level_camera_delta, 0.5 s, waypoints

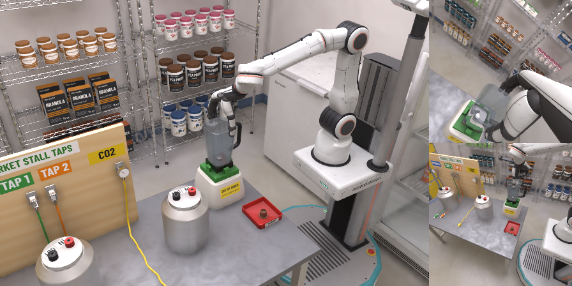R 28 765 1266, 0 100 0, -54 0 84, 106, tips 22 4 177, 34 132 178, 9 131 178, -14 60 80, -31 59 72. Base. Camera 1120, 0 56 83, 100 0 0

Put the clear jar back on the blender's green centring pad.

R500505500500499500491t500502500i500499500m500499500r500500500l501500500 B500500500
